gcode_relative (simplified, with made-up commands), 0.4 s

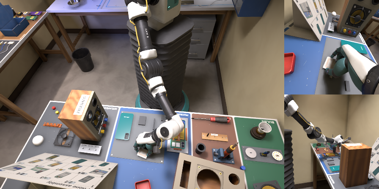R 415 -566 24, 16 -33 -93, -90 -44 0, 27, tips 15 17 124, 15 76 125, 6 43 75, -10 40 66, -22 39 60. Base. Camera 650 -675 867, -49 33 -81, 66 75 -9

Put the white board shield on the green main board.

G91 G1 X0.0 Y0.0 Z0.0 A0.0 B0.0 C0.0 S20.6
M100 (thumb) 0.7 7.6 0.1
M100 (index) 0.1 -1.4 0.1
